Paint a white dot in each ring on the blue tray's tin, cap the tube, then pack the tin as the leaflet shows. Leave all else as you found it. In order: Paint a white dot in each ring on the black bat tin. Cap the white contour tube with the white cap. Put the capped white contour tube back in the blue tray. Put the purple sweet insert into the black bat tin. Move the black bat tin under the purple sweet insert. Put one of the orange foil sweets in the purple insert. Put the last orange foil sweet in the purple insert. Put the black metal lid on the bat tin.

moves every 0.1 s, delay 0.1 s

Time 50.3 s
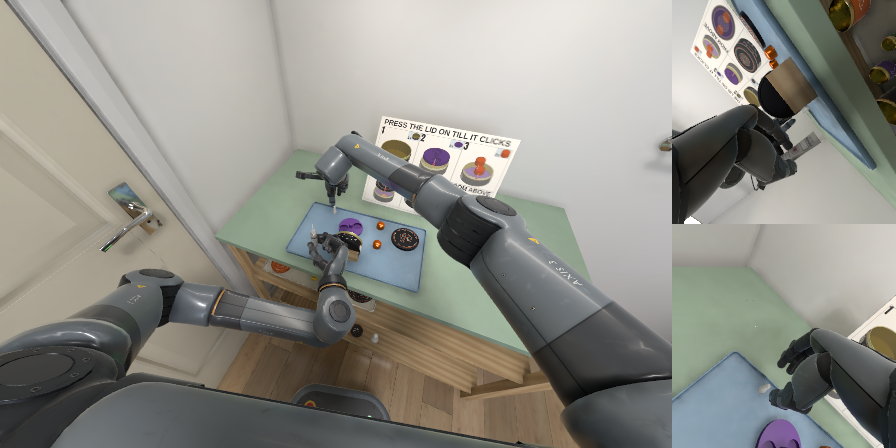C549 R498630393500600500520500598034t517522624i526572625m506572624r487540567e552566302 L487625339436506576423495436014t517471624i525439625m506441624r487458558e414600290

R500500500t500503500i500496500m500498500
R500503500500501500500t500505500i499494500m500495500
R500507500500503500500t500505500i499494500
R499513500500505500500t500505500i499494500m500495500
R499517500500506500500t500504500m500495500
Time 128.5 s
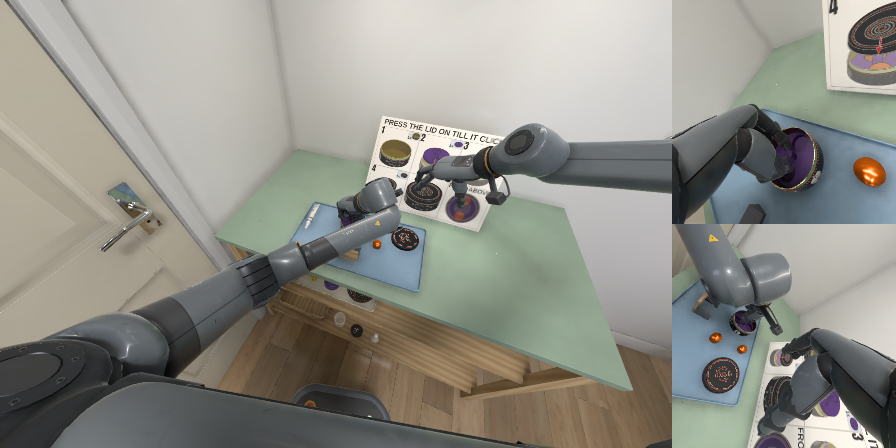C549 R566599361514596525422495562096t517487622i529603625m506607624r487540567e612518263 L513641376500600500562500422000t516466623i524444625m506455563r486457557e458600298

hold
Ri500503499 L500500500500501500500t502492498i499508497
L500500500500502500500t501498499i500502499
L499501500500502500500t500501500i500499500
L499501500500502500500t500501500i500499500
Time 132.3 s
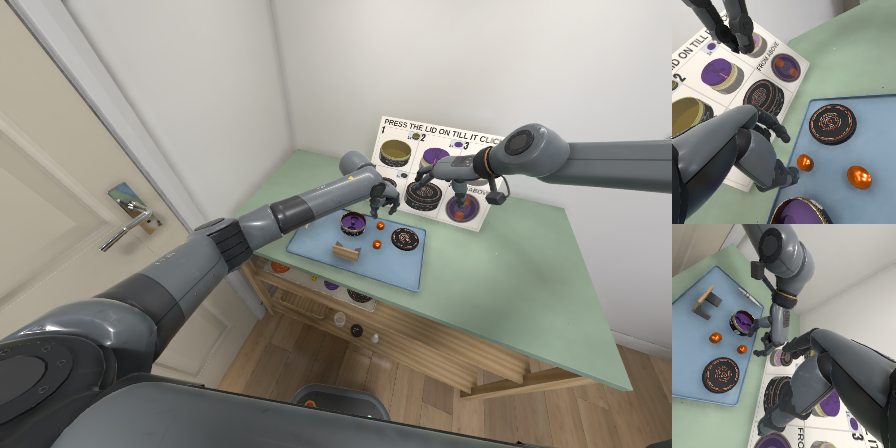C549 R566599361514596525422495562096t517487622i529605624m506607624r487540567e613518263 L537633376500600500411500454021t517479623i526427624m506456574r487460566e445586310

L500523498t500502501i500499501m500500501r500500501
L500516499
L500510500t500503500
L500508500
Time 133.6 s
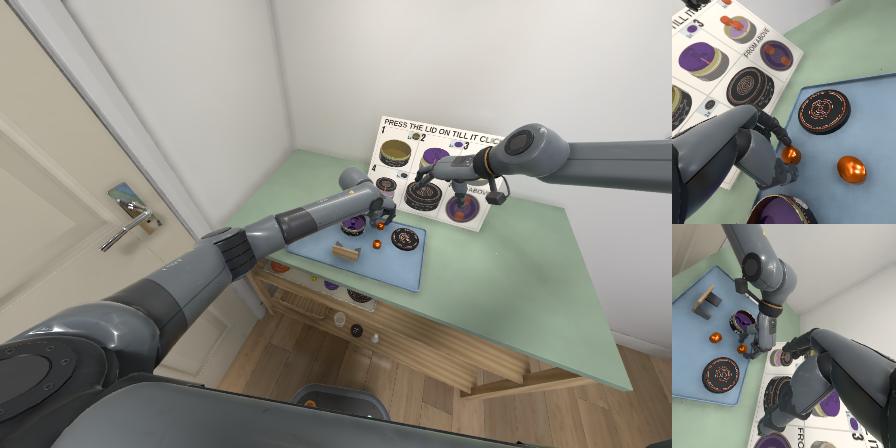C549 R566599361514596525422495562096t517487622i529605624m506607624r487540567e612518263 L537644375500600500411500454016t517477623i525432625m506456575r487460567e447590307

Lt500497500i500506500
Lt500496500
Lt500498500i500501500
Lt501494499i500504498m500500497r500500497
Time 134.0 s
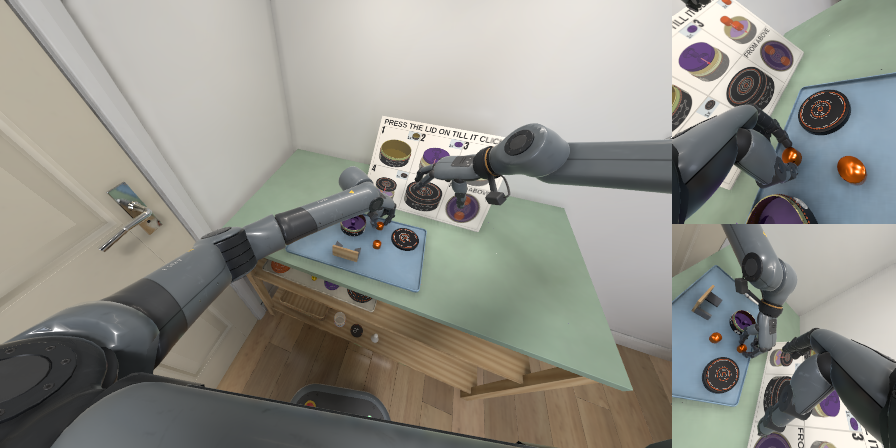C549 R566599361514596525422495562096t517487622i529605624m506607624r487540567e612518263 L537644375500600500411500454012t517475624i525436626m506456575r487460567e447590307

Li500505497
Lt501491498i500508498m500500497r500500497
Lm500500497r500500497
Lm500500497r500500497
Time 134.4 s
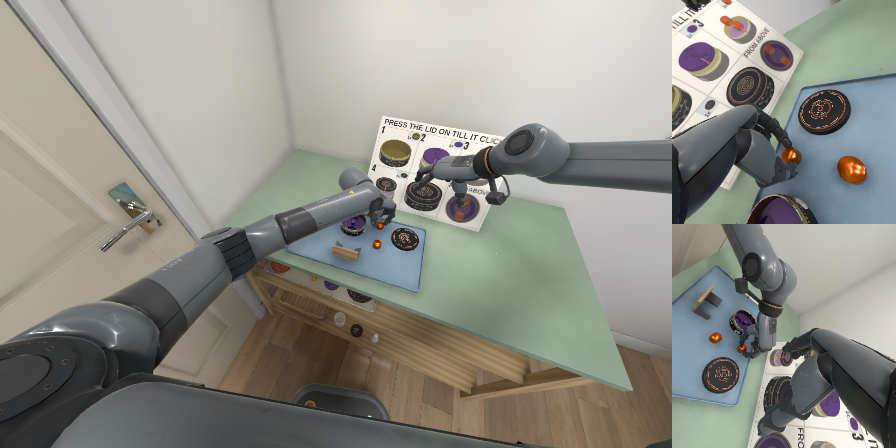C549 R566599361514596525422495562096t517487622i529605624m506607624r487540567e612518263 L537644375500600500411500454010t516473623i525437625m506456571r487460563e447590307

Lt501493499m500500497r500500497
Lm500500497r500500497
hold
Lm500500497r500499498
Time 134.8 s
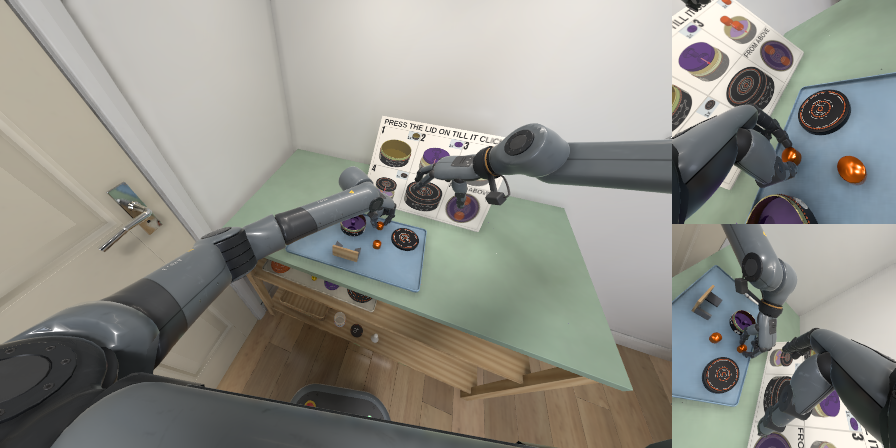C549 R566599361514596525422495562096t517487622i529605624m506607624r487540567e612518263 L537644375500600500411500454010t516473624i525437625m506456568r487460560e447590307

L500495500
L500490500
L500481500m500499498r500499498
L498474500500501500500
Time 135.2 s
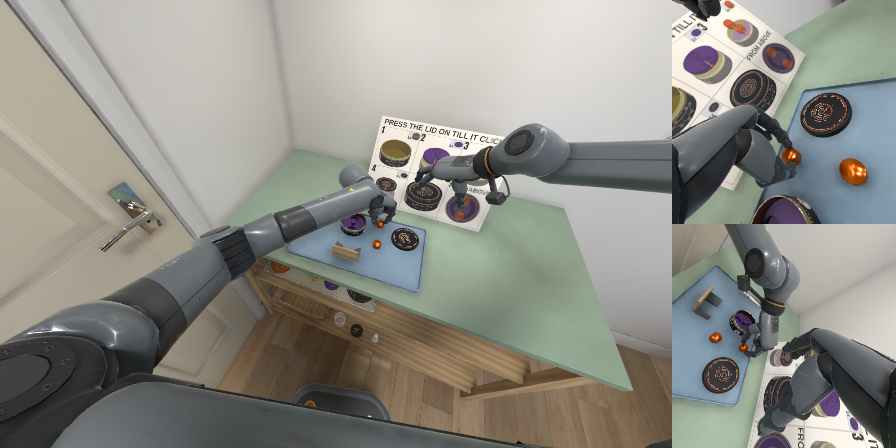C549 R566599361514596525422495562096t517487622i529605624m506607624r487540567e612518263 L537639375500600500411500454010t516473624i525437625m506456565r487459558e446589308

L490476503500507500500
L480484506500515500500
L473492509500520500500
L468497511499523500500
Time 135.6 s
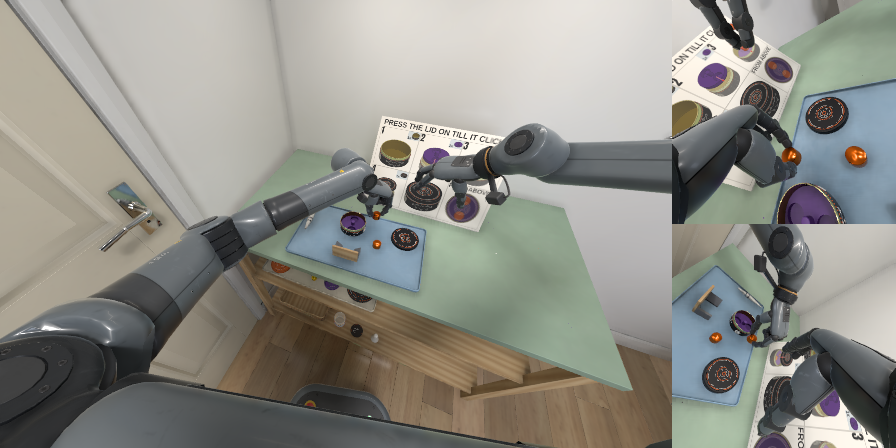C549 R566599361514596525422495562096t517487622i529605624m506607624r487540567e612518263 L531632377500600501405500468011t516473624i525437625m506455564r487458557e443586310

L466498512499525500500
L467497511500524499500
L478498507500516499500
L492499503500507500500
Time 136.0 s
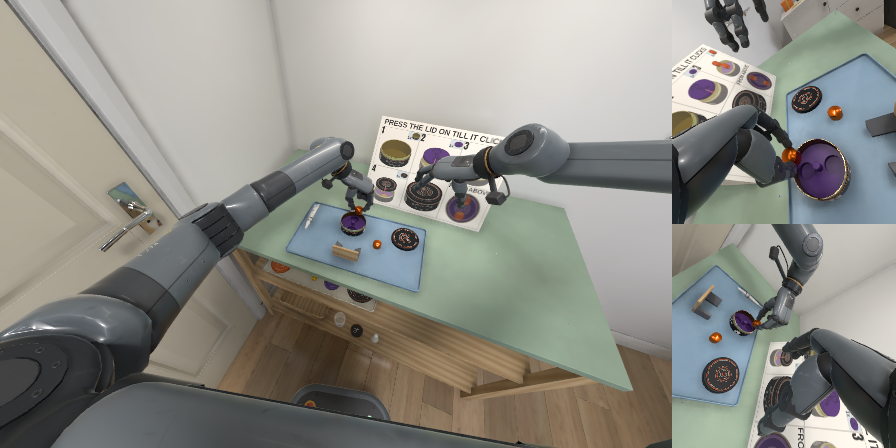C549 R566599361514596525422495562096t517487622i529605624m506607624r487540567e612518263 L517631382501600500400501503011t516473624i525437625m506455564r487458557e442579313

Lt503493499
hold
hold
hold
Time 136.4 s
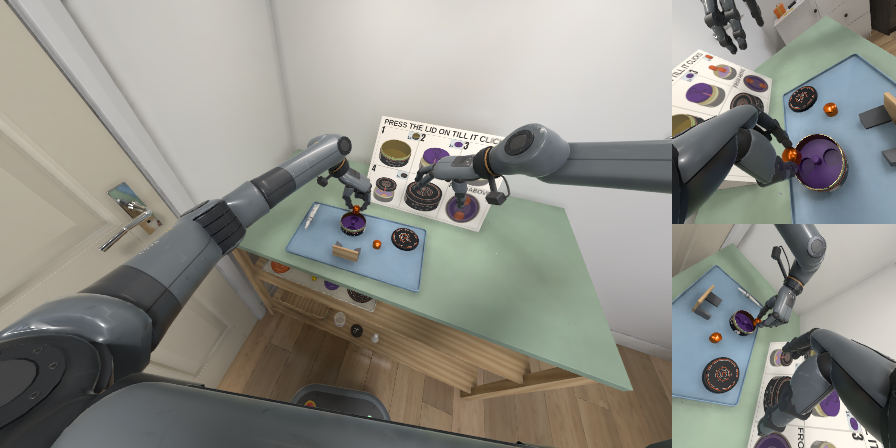C549 R566599361514596525422495562096t517487622i529605624m506607624r487540567e612518263 L517631382500600500400500505011t517473624i525437625m506455564r487458557e443579313

hold
hold
L499505500
L497511500
L497516500
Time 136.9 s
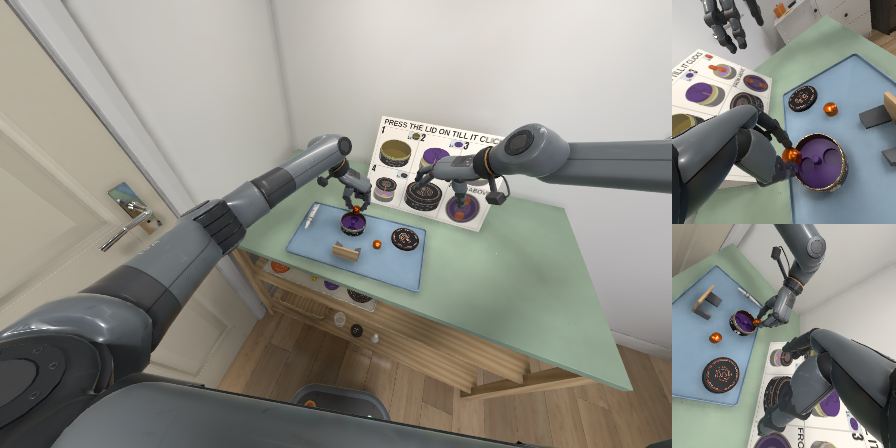C549 R566599361514596525422495562096t517487622i529605624m506607624r487540567e612518263 L516632383500600500400500505011t517473624i525437625m506455564r487458557e443579313

L498518500
L499517500e503502499
L499514500
L500510500
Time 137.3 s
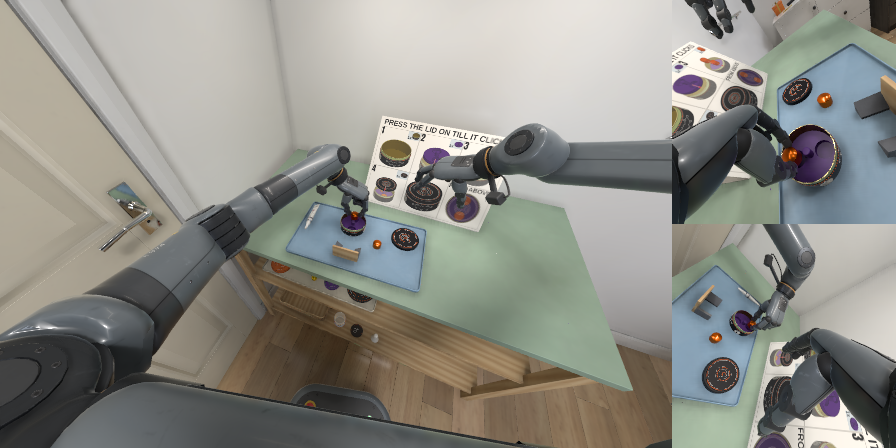C549 R566599361514596525422495562096t517487622i529605624m506607624r487540567e612518263 L516640383500600500400500505011t517473624i525437625m506455564r487458557e445581312

L500507500
hold
Lt500492498
hold
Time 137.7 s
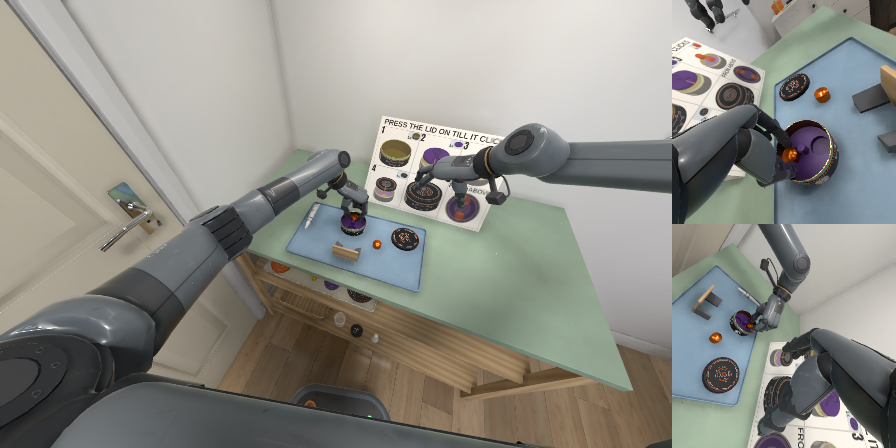C549 R566599361514596525422495562096t517487622i529605624m506607624r487540567e612518263 L516642383500600500400500505011t517473624i525437625m506455564r487458557e446581312

hold
Lt501494499
L500500500500501500500t501497499i500503499
L500500500500502500500t501500500i500499500
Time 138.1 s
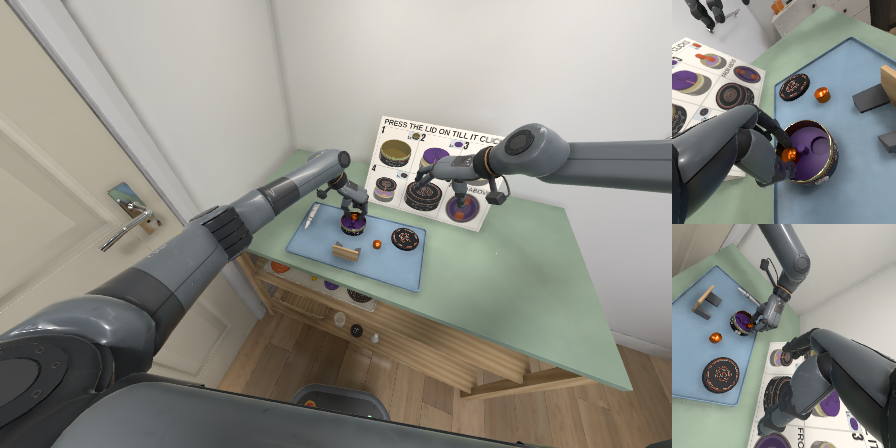C549 R566599361514596525422495562096t517487622i529605624m506607624r487540567e612518263 L515642383500600500400500505011t516473624i525437625m506455564r487458557e446581312

L500500500500502500500t500501500
Lt500502500i500498500
L500498500500501500500t500502500
L500492500
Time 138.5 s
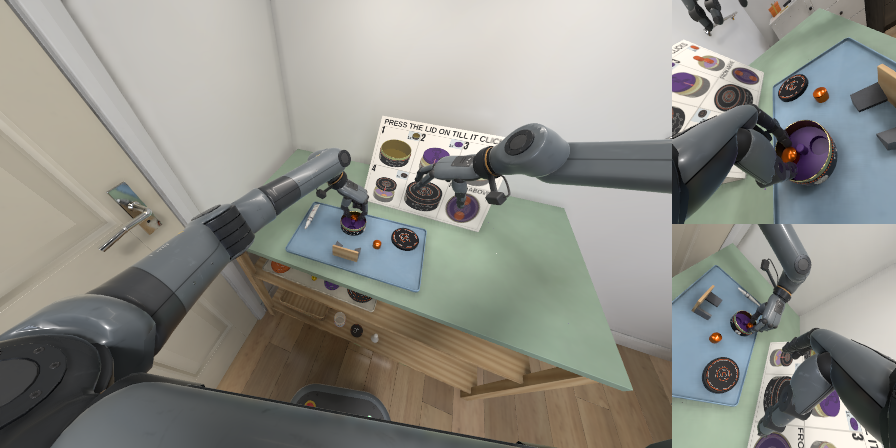C549 R566599361514596525422495562096t517487622i529605624m506607624r487540567e612518263 L515642383500600500400500507013t516474624i525435625m506455564r487458557e447581312

L500484499t500503500i500498500
L502475495500499500500t500507500i501492500m500501504r500501504
L506471489500496500500t500508500i501490500m500501507r500501505
L516480474500490501500m500501508r500501505
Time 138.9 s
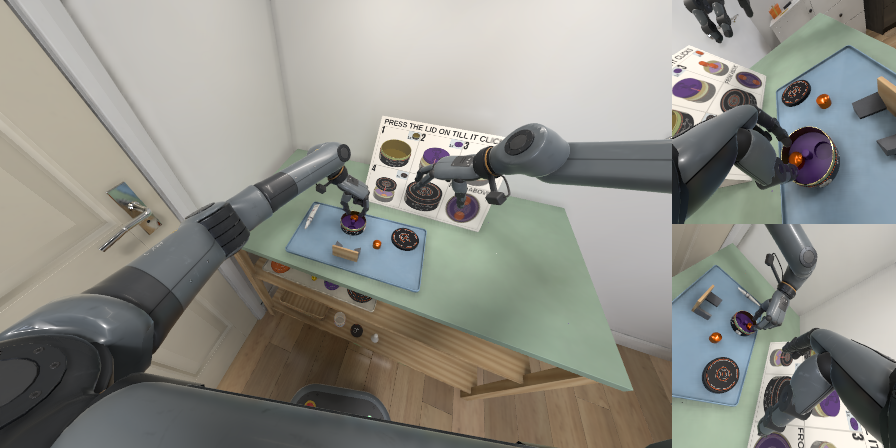C549 R566599361514596525422495562096t517487622i529605624m506607624r487540567e612518263 L516636382500600501400500507018t516478624i525432625m506455565r487458558e443580313

L526492457499484501500m500500506r500501506
L532497447499481500500m500500504
L532498448500481500500r500500504
L522498465500487499500
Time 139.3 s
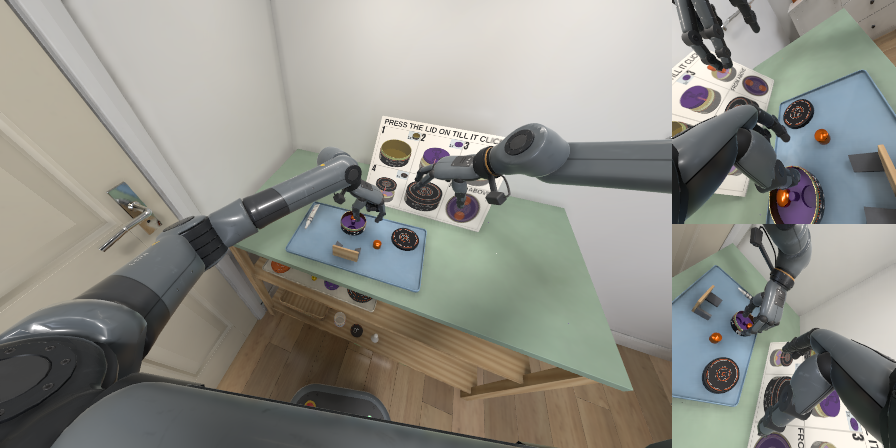C549 R566599361514596525422495562096t517487622i529605624m506607624r487540567e613518263 L526630365499600500401499486027t516484624i526424625m506456573r487460565e433586308

L509499486m500500501r500500501
hold
hold
hold
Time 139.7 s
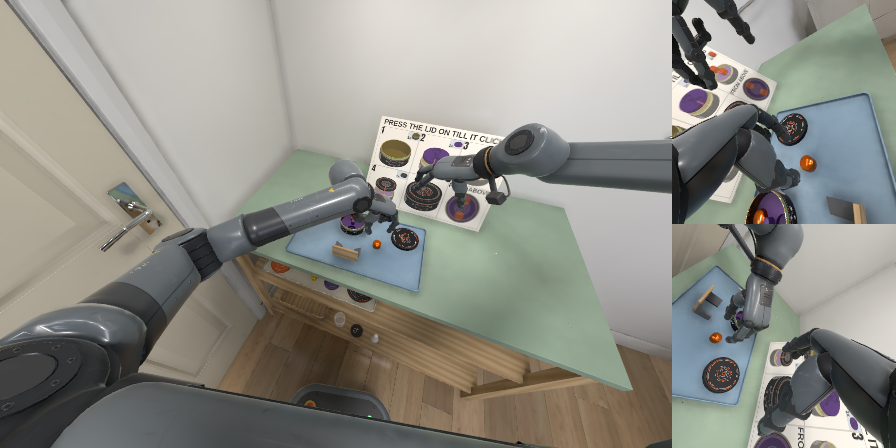C549 R566599361514596525422495562096t517487622i529605624m506607624r487540567e612518263 L532630356500600501403500474027t516484624i526424625m506456575r487460567e431589306

hold
hold
hold
hold
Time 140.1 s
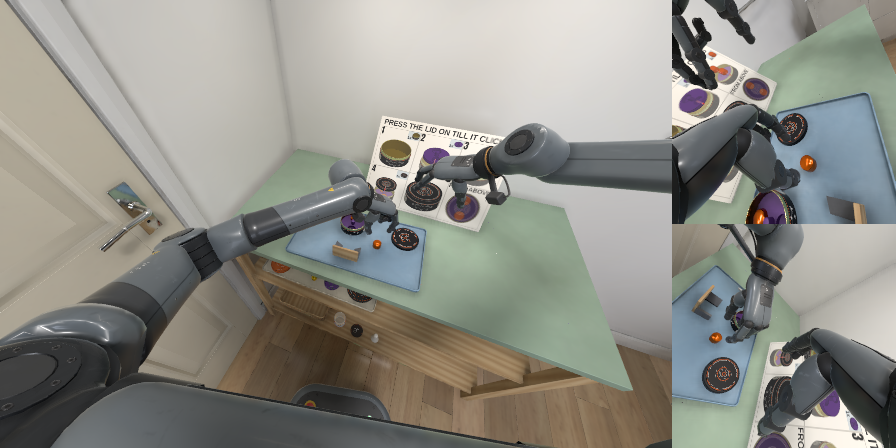C549 R566599361514596525422495562096t517487622i529605624m506607624r487540567e612518263 L532630356500600500403500475027t516484624i526424625m506456575r487460567e431589306

hold
R500499499 L500500500
L500501500t501499500i500501500
L500506500t501495499i500505499m500500499r500500499
L500512499t500497500i500502500m500500499r500501500
L501521499t500496500i500504500r500500499
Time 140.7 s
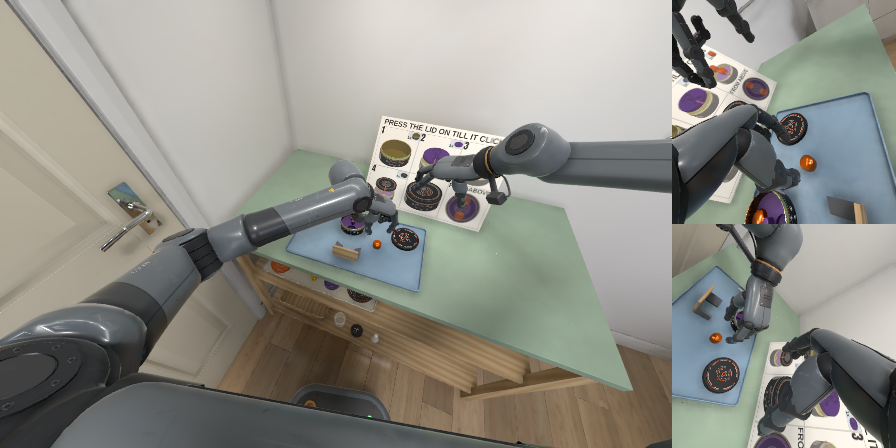C549 R566598361514596525422495562096t517487622i529605624m506607624r487540567e612518263 L532631356500600500403500475025t517483624i526425625m506456575r487460567e431590306

L501527499500500501500t500501500i500499500m500500501r500500501
L501523499t500501500m500500501
R500500500 L500515499t500501500
L499511499
